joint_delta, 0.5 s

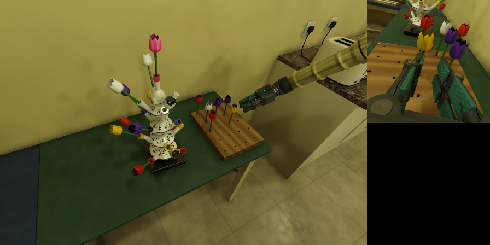R joints 106 43 13 74 45 -64 44, 822 -403 103, 27 89 -37, 95 -31 -6, 26. Torso joints 732. Base. Camera 438 276 706, 55 -41 -72, -58 -82 3

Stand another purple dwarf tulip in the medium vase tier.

R382448531346601387474500 T499 B500500500
